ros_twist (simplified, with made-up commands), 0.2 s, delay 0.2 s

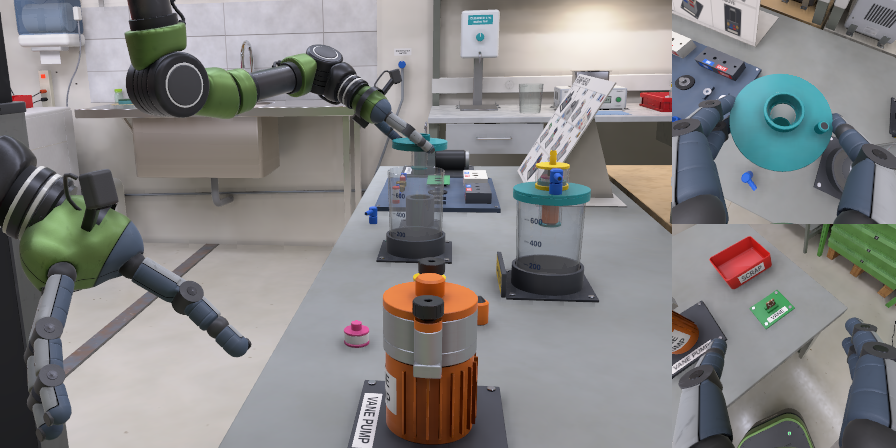R 495 -294 129, 69 -24 -68, -33 -94 0, 126, tips 0 -75 146, 12 74 147, -12 74 147. L 396 628 167, 63 43 -64, 58 -82 2, 98, tips 0 58 145, 12 -58 147, -12 -56 147. Base. Camera 810 -653 351, -41 88 -25, 91 41 -2

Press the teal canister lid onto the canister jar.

right_twist: {linear: {x: 0.000, y: 0.000, z: 0.000}, angular: {x: 0.00, y: 0.00, z: 0.00}}
right_gripper: {position: 0.126}
right_thumb: {thumb_x: 0.000, thumb_y: 0.000, thumb_z: 0.000}
right_index: {index_x: 0.000, index_y: 0.000, index_z: 0.000}
right_middle: {middle_x: 0.000, middle_y: 0.000, middle_z: 0.000}
left_twist: {linear: {x: 0.064, y: -0.213, z: 0.024}, angular: {x: 0.00, y: -0.01, z: 0.01}}
left_gripper: {position: 0.083}
left_thumb: {thumb_x: 0.000, thumb_y: 0.000, thumb_z: 0.000}
left_index: {index_x: 0.000, index_y: 0.000, index_z: 0.000}
left_middle: {middle_x: 0.000, middle_y: 0.000, middle_z: 0.000}
cmd_vel: {linear: {x: 0.000, y: 0.000}, angular: {z: 0.00}}
